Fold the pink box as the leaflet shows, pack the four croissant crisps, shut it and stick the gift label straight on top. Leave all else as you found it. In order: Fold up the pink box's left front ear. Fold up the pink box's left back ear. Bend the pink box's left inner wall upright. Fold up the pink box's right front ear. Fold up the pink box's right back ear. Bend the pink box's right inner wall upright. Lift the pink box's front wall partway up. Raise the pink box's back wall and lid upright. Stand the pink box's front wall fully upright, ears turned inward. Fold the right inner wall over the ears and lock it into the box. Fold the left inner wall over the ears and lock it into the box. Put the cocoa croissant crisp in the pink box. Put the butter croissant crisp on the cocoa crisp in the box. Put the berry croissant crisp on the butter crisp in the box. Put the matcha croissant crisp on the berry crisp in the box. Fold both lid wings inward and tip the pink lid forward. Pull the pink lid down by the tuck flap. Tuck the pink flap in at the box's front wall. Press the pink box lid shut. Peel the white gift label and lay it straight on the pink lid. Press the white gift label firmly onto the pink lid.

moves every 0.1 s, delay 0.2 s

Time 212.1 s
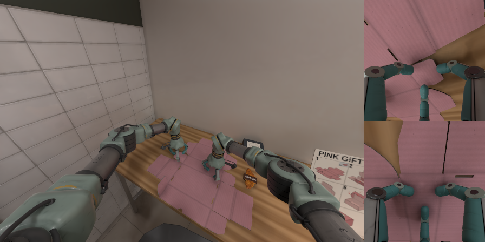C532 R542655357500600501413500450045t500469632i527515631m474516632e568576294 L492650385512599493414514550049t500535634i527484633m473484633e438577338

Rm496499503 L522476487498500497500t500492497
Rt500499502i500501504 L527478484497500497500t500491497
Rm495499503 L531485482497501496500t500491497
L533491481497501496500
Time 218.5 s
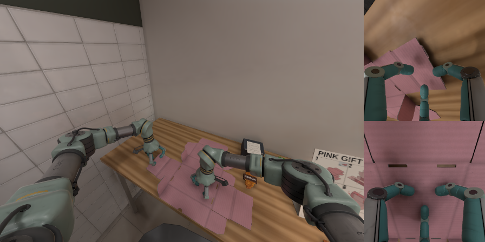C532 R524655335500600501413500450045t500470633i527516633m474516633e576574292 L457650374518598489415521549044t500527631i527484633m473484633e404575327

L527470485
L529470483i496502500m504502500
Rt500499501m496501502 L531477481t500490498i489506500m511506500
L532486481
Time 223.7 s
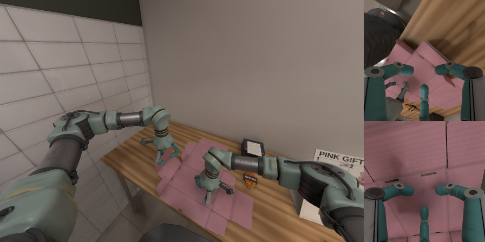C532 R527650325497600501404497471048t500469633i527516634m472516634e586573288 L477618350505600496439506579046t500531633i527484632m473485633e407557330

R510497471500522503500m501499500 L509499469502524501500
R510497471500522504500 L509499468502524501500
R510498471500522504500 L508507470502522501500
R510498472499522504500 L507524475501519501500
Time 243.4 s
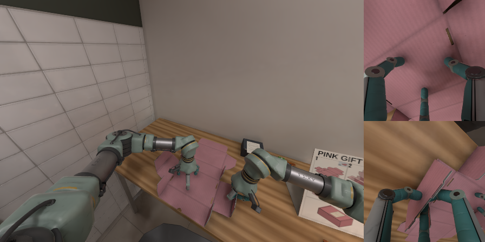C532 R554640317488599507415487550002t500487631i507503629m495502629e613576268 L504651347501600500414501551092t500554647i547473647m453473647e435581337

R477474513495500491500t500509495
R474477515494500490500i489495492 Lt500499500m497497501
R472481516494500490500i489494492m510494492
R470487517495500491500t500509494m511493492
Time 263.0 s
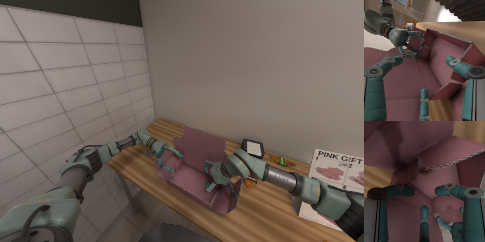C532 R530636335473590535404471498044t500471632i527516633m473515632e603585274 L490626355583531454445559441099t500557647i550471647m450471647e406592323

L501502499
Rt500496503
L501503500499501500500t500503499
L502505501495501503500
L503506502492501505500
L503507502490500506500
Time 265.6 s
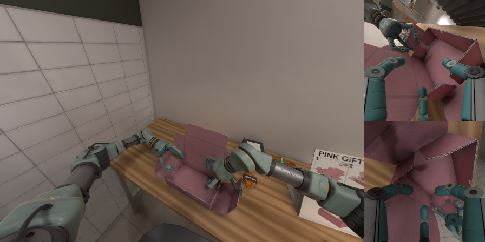C532 R531627334470589533405468499047t500467635i527516633m473515632e605580273 L491629357580532449440545434086t500549646i546473647m458471646e412592326

R540472469492513511500e536493463 Lm495502500
R547486464491515513500e539503452 Lt500506500
R550496461490517514500
R550502460490517514500
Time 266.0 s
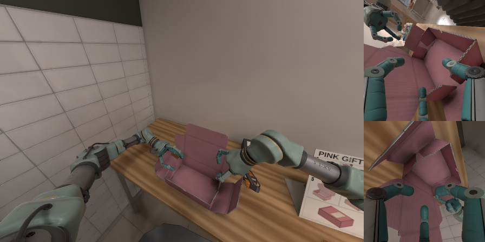C532 R540611327466588532409460512046t500469633i527516633m473515632e615572266 L491629357580532449440545434088t500550646i547473646m457470646e412592326

R544515465491515512500
R537531471492512510500
R528549478494509508500
R521556483495507506500
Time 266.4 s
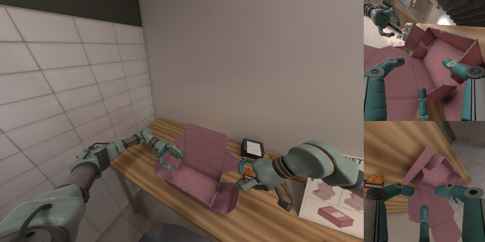C532 R556611315458586530421449533046t500469633i527516633m473515632e627576247 L490629357580532450440545434088t500550646i547473646m457470646e412592326

R513544489497505503500
R506523494
R501506498500501500500
hold
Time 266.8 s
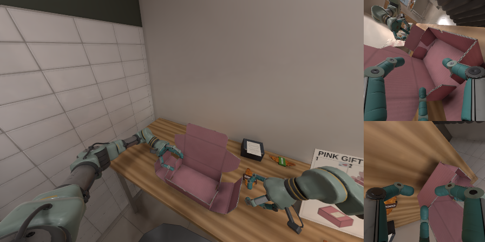C532 R563626309454584529428445543046t500469633i527516633m473515632e629586233 L491629357580532449440545434089t500550646i547473646m457470646e412592326

hold
hold
R490479502499500499500
R478460504498500498500
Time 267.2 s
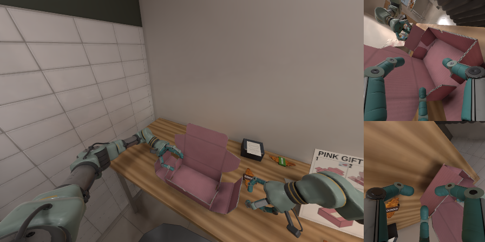C532 R564629308454584529429445544046t500469633i527516633m473515632e630587232 L491629357580532449440545434089t500550646i547473646m457470646e412592326

R461455508496499497500
R449466510495499496500e479482558
R439482512494499495500e469487566
R434491513494500494500
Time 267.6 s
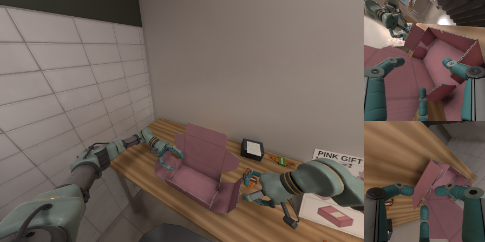C532 R557619310455585527428448546046t500469633i527516633m473515632e628583239 L490629357580532450440545434089t500550646i547473646m457470646e412592326

R431497514493500494500
R432502513493500495500
R441518512494500496500
R453535509496500496500
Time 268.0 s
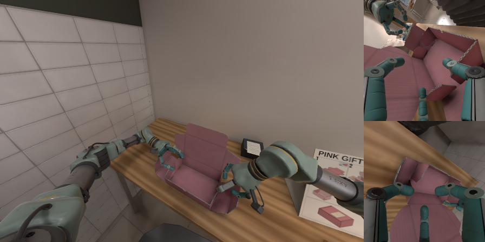C532 R535616314461590520424457549046t500469633i527516633m473515632e617579262 L491629357580532449440545434089t500550646i547473646m457470646e412591326

R472543506
R488539504499500499500
R499527503
R503517503
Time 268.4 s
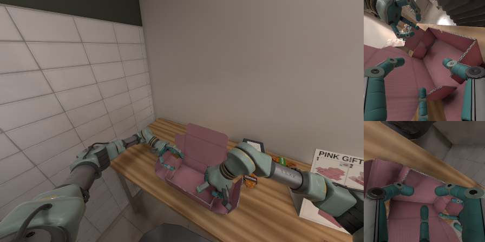C532 R521625317465592515423462551046t500469633i527516633m473515632e602583275 L491629357580532449440545434089t500550646i547473646m457470646e412591326

R503510504501500500500
R504507505
R504505506502500499500
R505506506 Li501499500m496502500
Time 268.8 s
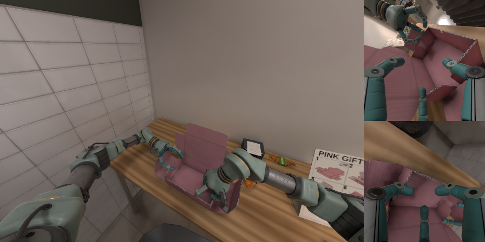C532 R521633319465592515423462551045t500470632i527516633m473515632e601587274 L491629357580532450440545434089t500550646i547473646m457469646e412591326

R504505504t500498501 L500505495t500506500i502499500m495501500
Rt500497501 L499505494500500499500t500506500i503498500m494500500
Rt500496502 L499505494501500499500t500505500i504498500m493500500
R501502499 L498505494t500505500m492501500
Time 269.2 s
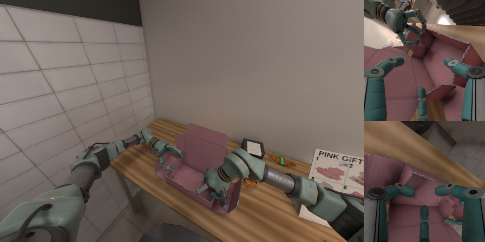C532 R522634321466593516422463551044t500471631i527516633m473515632e601587274 L491629357580532450440546434092t500554646i548472647m458468646e412592326

Rt500496503 Lt500506500m492502500
Rt500496503 Lt500507500m491503500
Rt500496503 Lt500507500m491504501
Rt500496503 Lt500508500m490505501
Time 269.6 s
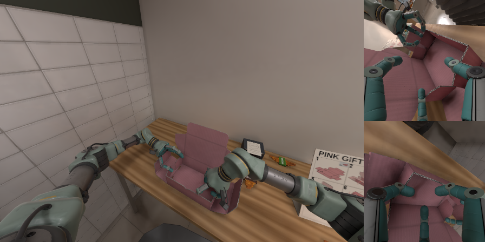C532 R522634321466593516422463551045t500470631i527516633m473515632e601587274 L490629356580532450441547435097t500555647i551471647m455466646e411592325

Rt500495503
Lt500507499m490506500
Lt500507499m490507499
R500501498 L499507495499500500500m489507499
R499498497 Lt500507499m489508499
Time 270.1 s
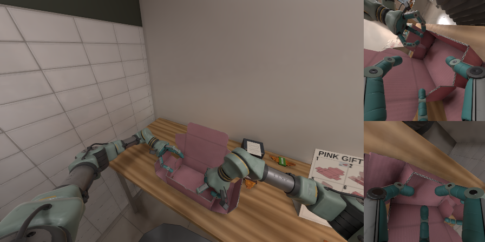C532 R522634321467593516422463551045t500470632i527516633m473515632e601587275 L490629356581532450441548435101t500558647i551471647m453466647e411592326

R499495496 Lt500507499m488508499
R498492496 Lm488509498
R499485496 Lm487509498
R499475497t500501499 Lm487509498
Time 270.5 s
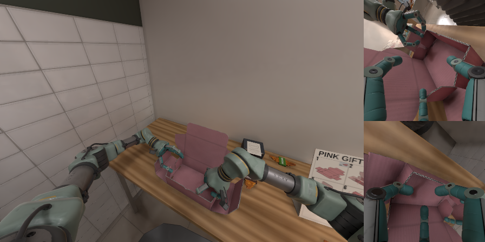C532 R522633321466593516422463551047t500467634i527516633m473515632e601587275 L491628356581531450441548435102t500560646i551471647m452468647e411592325

R507464496501500501500t500503498 L498509496m486508498
R519453494502500502500t500503498 Lt500504500m486507498
R535456490503500503500t500502499e534475479 Lt500503500m485506498
R551470486505500505500
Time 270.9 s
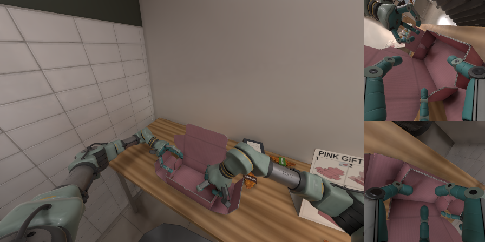C532 R523625320465592517423462551047t500467633i527516633m473515632e602584275 L490628356580531450441548435101t500561646i551471647m452472646e411592325

R561487482505500506500 Lt500502500m484505499
R567497480506500506500
R566503481506500506500 Lt500502500m483504498
R562509482506500505500 Lt500501500
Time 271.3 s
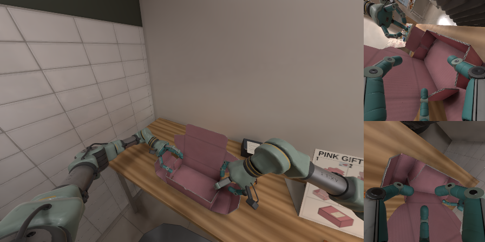C532 R539615315461589522425455548046t500469633i527516633m473515632e615578265 L490628356581532450441548435101t500561647i551471647m451472647e411592326

R554523485505500505500
R543539488504500504500 Lm483504498
R530543491 Lt500501500
R516530495 Lm482504497
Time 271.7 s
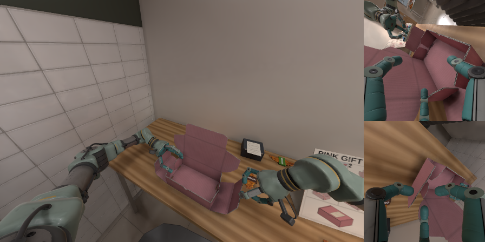C532 R559619310455585527428447545046t500469633i527516633m473515632e628581243 L490628357581532450441548435101t500560647i551471647m451471647e410592326

hold
Lt500500499m482504497
hold
hold
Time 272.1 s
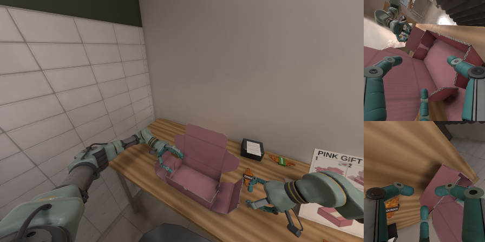C532 R564629308453584529429445544046t500469633i527516633m473515632e629587233 L490628357581532450441549436102t500560647i551471647m450471647e410592326

Lm482504497
Lt500500501
R498504501
R494516503 Lm481503497
R491529506e493514506
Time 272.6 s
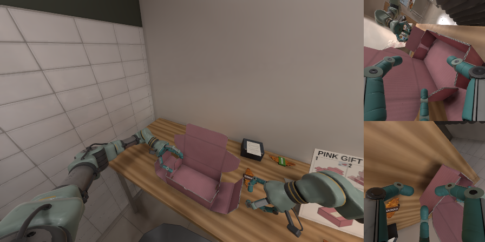C532 R565629308454584529429446544046t500469633i527516633m473515632e630587233 L490628357581532450441549436101t500560646i551471647m450471647e410592326

R488537507
R486533509501500501500 Lm481503496
R482519511503500504500
R478503513505500507500
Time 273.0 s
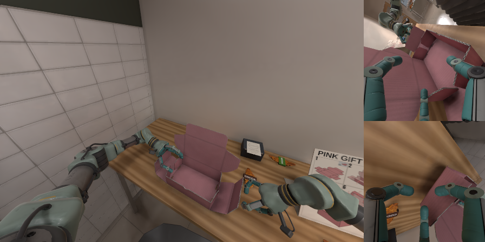C532 R562637310454584529429446544046t500469633i527516633m473515632e628590234 L490628357581532450441549436101t500559647i551471647m450471647e410592326

R477491514506500509500 Lm481504497
R476486514506500510500 Lm481505497
R476484515505500508500 Lm481505497
R475484515504500506500 L499510497498500501500
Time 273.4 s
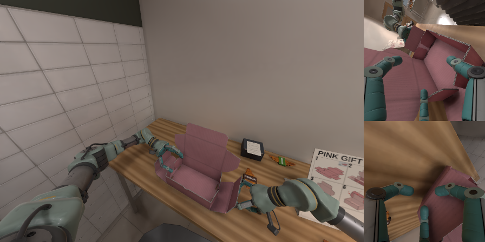C532 R556641314449580532432439542046t500469633i527516632m473515632e624596236 L490628357581532450441549436102t500559647i551471647m449470646e410592326

R474485515
R474487516500500501500 L499511497
R473490516499500499500 Lm481506497
R473492517498500498500 L498512497
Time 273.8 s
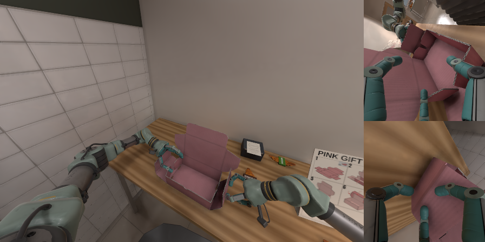C532 R548636319443574536437432539046t500469633i527515632m473515632e621599241 L490628357581532450441549436102t500559647i551471647m449470646e410592326

R472495516498500497500
R475496515499500497500
R483499509
R492499505m500501501 Lt500501499
